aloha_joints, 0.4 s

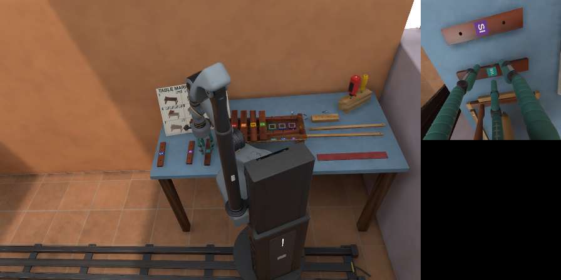R joints -32 17 37 129 -4 16 94, 476 158 37, 0 0 -100, 99 13 0, 55. Torso joints 746. Base. Camera -670 317 1329, 68 -11 -73, -32 -94 -15
[-0.557, 0.296, 0.651, 2.250, -0.075, 0.273, 1.635, 0.43, 0.746, 0.000, 0.000, 0.000]

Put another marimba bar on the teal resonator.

[-0.546, 0.292, 0.689, 2.243, -0.027, 0.239, 1.598, 0.43, 0.746, 0.000, 0.000, 0.000]
